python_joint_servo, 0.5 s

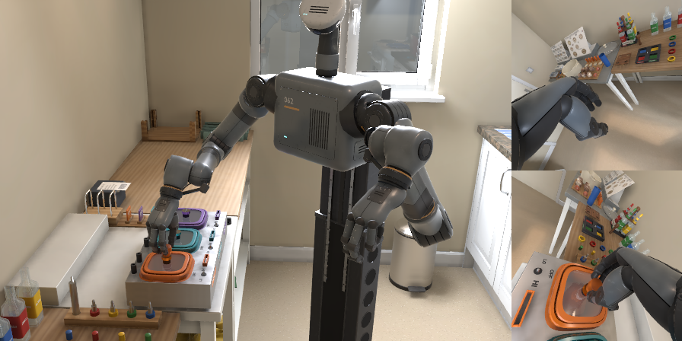R joints 4 43 -30 122 24 -65 26, 503 -176 1014, -1 0 -100, 93 36 -1, 24, tips 16 27 124, 25 66 125, 6 67 125, -13 41 60. L joints 6 37 29 130 46 -107 7, 455 435 1240, 0 -1 -100, -100 -1 0, 36, tips 17 -20 124, 26 -73 124, 6 -73 124, -13 -40 67. Torso joints 842. Base. Camera 1254 955 1767, -65 -67 -36, -72 69 1
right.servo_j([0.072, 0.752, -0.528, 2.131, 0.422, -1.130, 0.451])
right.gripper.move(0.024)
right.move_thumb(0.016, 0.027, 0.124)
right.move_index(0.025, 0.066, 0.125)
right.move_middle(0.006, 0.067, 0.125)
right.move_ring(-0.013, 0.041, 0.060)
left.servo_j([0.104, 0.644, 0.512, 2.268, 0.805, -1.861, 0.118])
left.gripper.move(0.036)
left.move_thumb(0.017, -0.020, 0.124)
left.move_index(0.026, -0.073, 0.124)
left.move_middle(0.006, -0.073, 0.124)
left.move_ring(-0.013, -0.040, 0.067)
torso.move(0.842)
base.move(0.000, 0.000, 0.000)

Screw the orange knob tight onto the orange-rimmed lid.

right.servo_j([0.117, 0.292, -0.600, 1.930, -0.324, -1.701, 1.291])
right.move_thumb(0.017, 0.025, 0.124)
right.move_index(0.025, 0.067, 0.125)
right.move_middle(0.006, 0.068, 0.125)
right.move_ring(-0.013, 0.041, 0.061)
left.gripper.move(0.037)
left.move_thumb(0.016, -0.021, 0.124)
left.move_middle(0.006, -0.074, 0.124)
